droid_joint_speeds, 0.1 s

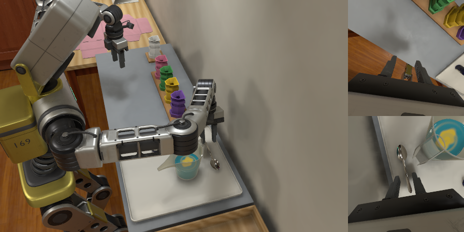R joints 91 23 -101 72 -95 97 -30, 523 -187 927, -6 -32 -94, -98 19 0, 32. L joints 130 66 -116 123 108 -91 -118, 349 269 1054, 0 1 -100, 16 -99 -1, 50. Torso joints 417. Base. Camera 45 -815 1806, 33 63 -70, 89 -46 1

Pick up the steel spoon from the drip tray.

[0.05, -0.85, -0.17, -0.94, 0.00, 0.54, -0.20, 0.64, 0.00, -0.02, 0.00, 0.00, 0.01, 0.00, 0.02, 0.55, 0.000, 0.000, 0.000, 0.00]
